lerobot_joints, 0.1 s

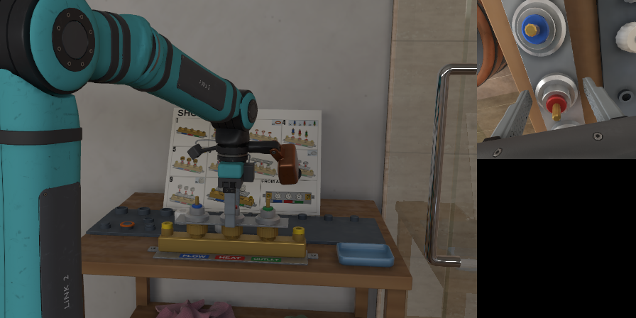R joints 32 -3 111 0 72 71, 528 -291 84, 0 0 -100, 97 -23 0, 69. Camera -603 -155 421, 97 -13 -19, -13 -99 1
{"j1.pos": 32.0, "j2.pos": -3.1, "j3.pos": 111.2, "j4.pos": 0.1, "j5.pos": 71.7, "j6.pos": 71.4, "grip.pos": 63}

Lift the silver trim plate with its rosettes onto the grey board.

{"j1.pos": 32.0, "j2.pos": -3.1, "j3.pos": 111.1, "j4.pos": 0.1, "j5.pos": 71.8, "j6.pos": 71.4, "grip.pos": 40}
